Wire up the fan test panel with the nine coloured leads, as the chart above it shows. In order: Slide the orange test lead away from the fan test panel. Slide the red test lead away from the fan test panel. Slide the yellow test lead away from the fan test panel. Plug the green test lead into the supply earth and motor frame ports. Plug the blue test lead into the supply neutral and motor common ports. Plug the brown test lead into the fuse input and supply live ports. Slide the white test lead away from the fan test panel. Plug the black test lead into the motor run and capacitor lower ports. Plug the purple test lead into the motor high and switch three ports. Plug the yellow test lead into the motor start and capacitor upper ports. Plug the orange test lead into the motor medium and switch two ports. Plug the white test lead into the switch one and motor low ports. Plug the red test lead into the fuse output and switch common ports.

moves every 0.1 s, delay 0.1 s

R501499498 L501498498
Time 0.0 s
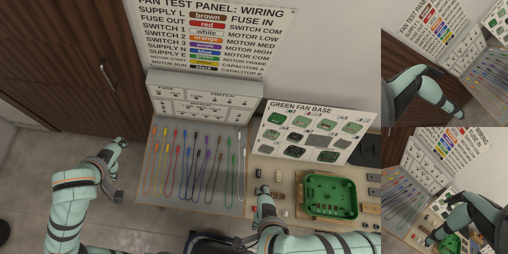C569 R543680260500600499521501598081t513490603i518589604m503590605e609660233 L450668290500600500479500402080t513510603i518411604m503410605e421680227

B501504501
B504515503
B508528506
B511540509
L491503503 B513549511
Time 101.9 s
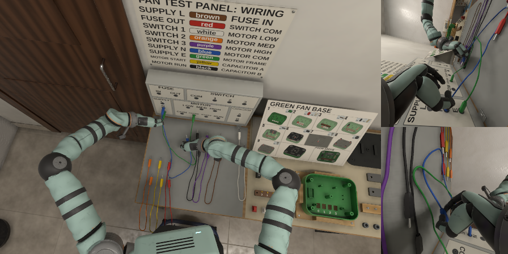C569 R492777341487581558402499478000t515530590i516548592m506538553e576714282 L461757353538582544408530523010t514477591i514444592m505464562e393689288

R482485527493517499500t502517491i504483488e452461512 L498503494502496505500
R487486529496517499500t502518489i504481486e458479507 L499505510503494506500
R491495526496517499500t502519488e464497506 L500510523503493508500
R496499524497514500500e472505504 L501505519503495506500
R499502520498511500500 L502501508502497504500
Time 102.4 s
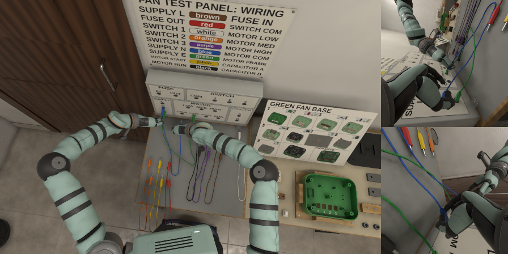C569 R486773356504586550400500509000t515530590i516548592m506538553e555703287 L460761360524583551403519515010t514477591i514444592m505464562e396689289

R500501515i504480485 L501498502
R501501511500502500500
R502502505
hold
Rt502518489i504482487
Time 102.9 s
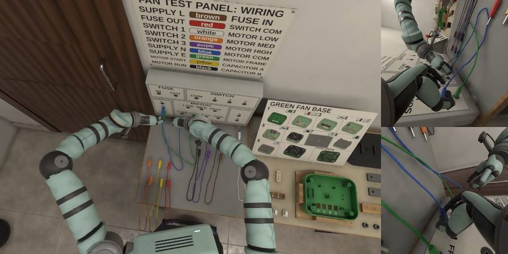C569 R486774362507587549401500514000t515530590i516548592m506538553e551708287 L460761361522583552402517514010t514477591i514444592m505464562e396688290

R501498498t501514493i503485491
Rt501509496i502489494m500501499
hold
R501498497
R501497495t500510495
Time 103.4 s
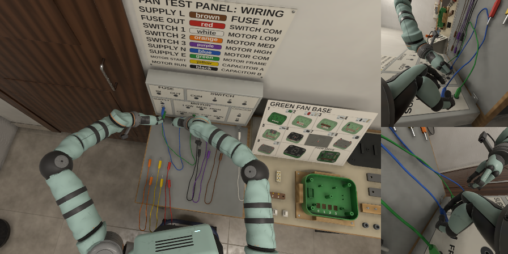C569 R487774362507587549401500514001t516529591i515548592m506539552e551708287 L460761361522583552402517514010t514477591i514444592m505464562e397688290

hold
L501498498
hold
hold
R501499499
R501499500
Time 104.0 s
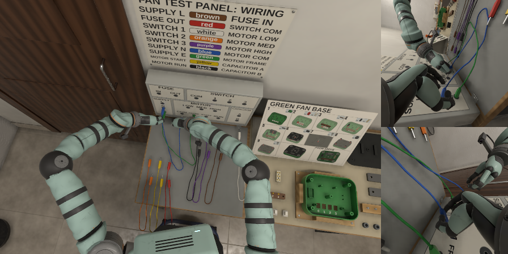C569 R487774361507587549401500514001t515529590i515548593m506539552e552707287 L460761360522583552402517514010t514477591i514444592m505464562e396688290

R501499502
R501499503
R501498503
R501497503
Rt500512494i502488493m500499501
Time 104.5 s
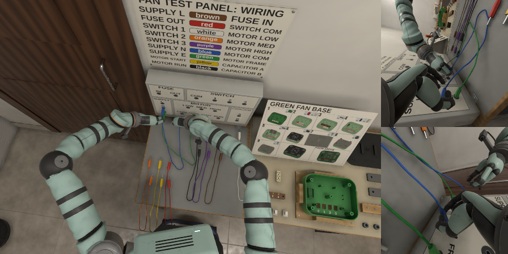C569 R486774363507587549401500514001t516529590i515548592m506539552e550710287 L460761360522583552402517514010t514477591i514444592m505464562e396688290

Rt500514492i503486491
Rt500516491i503485490
Rt500518489i502483488
Rt501520488i504481486
R502498499
